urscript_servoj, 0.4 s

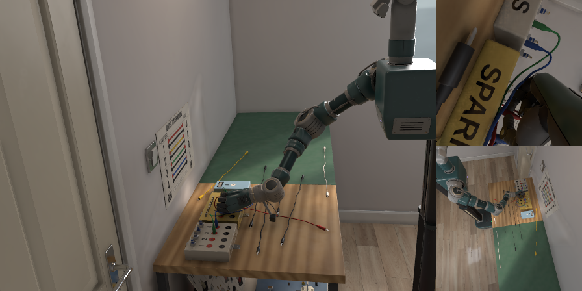R joints 54 17 -103 69 149 57 -138, 667 -33 61, 78 -53 -33, 57 82 3, 0, tips 17 36 106, 19 55 108, 7 43 69, -10 40 61, -21 39 55. Torso joints 874. Base. Camera 318 1413 851, 21 -91 -34, -98 -20 -8
servoj([0.9419, 0.3027, -1.7993, 1.2052, 2.5987, 0.9989, -2.4036])
rq_move(255)
set_thumb([0.017, 0.036, 0.106])
set_index([0.019, 0.055, 0.108])
set_middle([0.007, 0.043, 0.069])
set_ring([-0.010, 0.040, 0.061])
set_little([-0.021, 0.039, 0.055])
set_torso([0.874])
set_base([0.000, 0.000, 0.0000])

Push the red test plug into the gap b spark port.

servoj([0.9466, 0.3059, -1.7960, 1.2134, 2.6041, 1.0005, -2.4105])
set_thumb([0.021, 0.062, 0.088])
set_index([0.025, 0.030, 0.088])
set_middle([0.007, 0.043, 0.064])
set_ring([-0.010, 0.041, 0.057])
set_little([-0.021, 0.040, 0.052])
set_base([0.000, 0.000, 0.0001])
